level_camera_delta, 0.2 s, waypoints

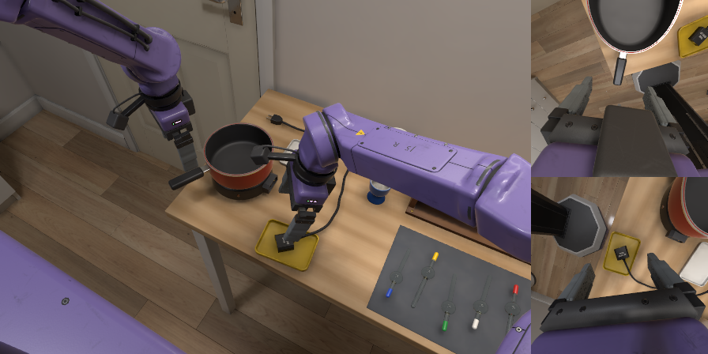R 26 601 375, -26 96 -1, -6 -1 100, 94. L -189 552 498, 0 100 0, 52 0 -85, 94. Camera 741, -3 80 60, 100 3 0

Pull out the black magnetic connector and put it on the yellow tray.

done
